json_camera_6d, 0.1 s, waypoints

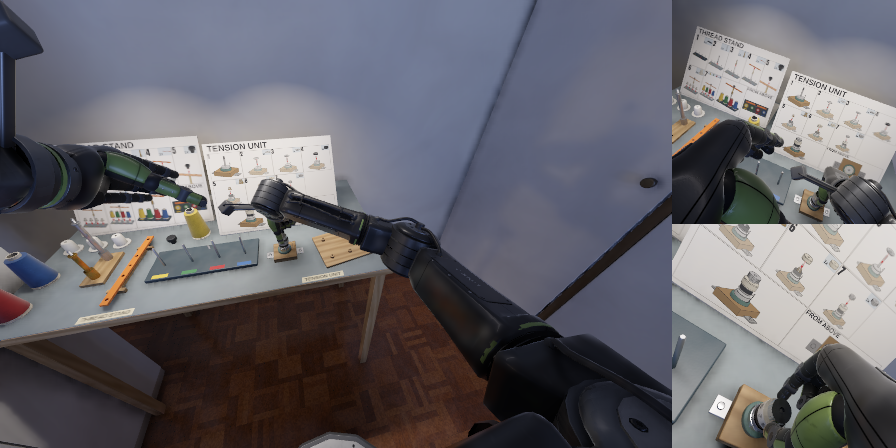R -161 34 664, 1 77 63, -14 -63 77, 13, tips 15 26 124, 15 66 126, 6 44 74, -10 40 66, -22 39 60. L -236 -56 343, 52 17 84, 74 39 -54, 96, tips 15 12 123, 21 -106 124, 4 -106 125, -13 -107 122, -28 -104 102. Camera 523, 0 -77 -63
{"right": {"position": [-0.161, 0.034, 0.664], "rotation": [-0.990, 0.092, -0.102, -0.138, -0.627, 0.767], "gripper": 0.013, "thumb": [0.015, 0.026, 0.124], "index": [0.015, 0.066, 0.126], "middle": [0.006, 0.044, 0.074], "ring": [-0.010, 0.040, 0.066], "little": [-0.022, 0.039, 0.060]}, "left": {"position": [-0.236, -0.056, 0.343], "rotation": [0.421, -0.904, -0.073, 0.743, 0.390, -0.544], "gripper": 0.096, "thumb": [0.015, 0.012, 0.123], "index": [0.021, -0.106, 0.124], "middle": [0.004, -0.106, 0.125], "ring": [-0.013, -0.107, 0.122], "little": [-0.028, -0.104, 0.102]}}

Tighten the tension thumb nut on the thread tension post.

{"right": {"position": [-0.161, 0.034, 0.664], "rotation": [-0.990, 0.093, -0.103, -0.138, -0.626, 0.767], "gripper": 0.008, "thumb": [0.015, 0.030, 0.125], "index": [0.015, 0.063, 0.126], "middle": [0.006, 0.044, 0.074], "ring": [-0.010, 0.040, 0.066], "little": [-0.021, 0.039, 0.060]}, "left": {"position": [-0.236, -0.056, 0.343], "rotation": [0.422, -0.904, -0.073, 0.743, 0.391, -0.543], "gripper": 0.096, "thumb": [0.015, 0.012, 0.123], "index": [0.021, -0.106, 0.124], "middle": [0.004, -0.106, 0.125], "ring": [-0.013, -0.107, 0.122], "little": [-0.028, -0.104, 0.102]}}
